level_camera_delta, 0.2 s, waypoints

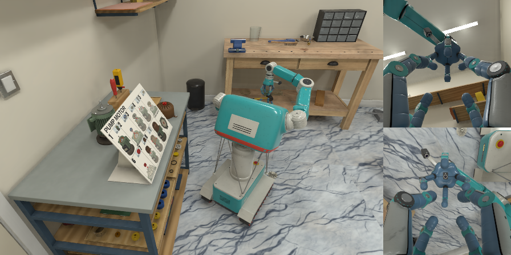R 586 810 1665, -1 100 0, -99 -1 -15, 44, tips 0 -29 123, 28 0 123, 0 29 123, -29 0 123. L 595 886 1665, 1 -100 0, 61 1 80, 69, tips 0 41 123, 42 0 123, 0 -41 123, -42 0 123. Base. Camera 1528, -2 56 83, 100 3 0

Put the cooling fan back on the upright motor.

R501500499500500500501t500500500i500500500m500500500r500500500 L500500500500500500501t500500500i500500500m500500500r500500500 B500501495
